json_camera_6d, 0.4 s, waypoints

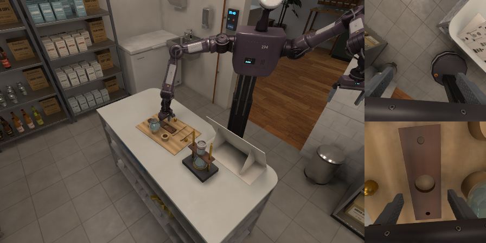R -137 9 1606, -10 70 71, -68 47 -57, 76. L 768 -99 970, 0 76 65, -97 -15 18, 110. Base. Camera 1087, 0 -76 -65
{"right": {"position": [-0.137, 0.009, 1.606], "rotation": [0.727, 0.537, -0.428, -0.679, 0.469, -0.565], "gripper": 0.076}, "left": {"position": [0.768, -0.099, 0.970], "rotation": [-0.229, 0.630, -0.742, -0.973, -0.147, 0.176], "gripper": 0.110}, "base": [0.000, 0.000, 0.000]}

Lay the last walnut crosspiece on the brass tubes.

{"right": {"position": [-0.138, 0.025, 1.618], "rotation": [0.727, 0.541, -0.422, -0.679, 0.475, -0.560], "gripper": 0.076}, "left": {"position": [0.768, -0.098, 0.970], "rotation": [-0.229, 0.629, -0.742, -0.973, -0.146, 0.177], "gripper": 0.110}, "base": [0.000, 0.000, 0.000]}
